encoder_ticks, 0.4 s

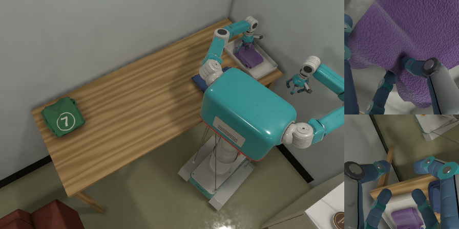R joints 90 43 -57 119 103 -102 -6, 342 -101 1054, 0 0 -100, -19 98 0, 42, tips 0 -28 124, 28 0 123, 0 28 123, -28 0 123. L joints 68 43 -64 44 -93 82 -93, 597 363 829, -3 -9 -100, -26 -96 10, 9, tips 0 8 123, 75 0 122, 0 -14 124, -75 0 123. Torso joints 427. Base. Camera -748 -201 2351, 34 33 -88, 69 -72 0
3068,2540,1402,3397,3220,889,1985,42,0,-28,124,28,0,123,0,28,123,-28,0,123,2827,2542,1317,2550,995,2976,985,9,0,8,123,75,0,122,0,-14,124,-75,0,123,427,0,0,2048

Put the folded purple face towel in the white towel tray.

3068,2541,1402,3397,3219,889,1985,42,0,-28,124,28,0,124,0,28,123,-28,0,123,2834,2560,1313,2602,989,2987,1025,0,0,-2,118,75,0,122,0,1,117,-75,0,123,427,0,0,2048
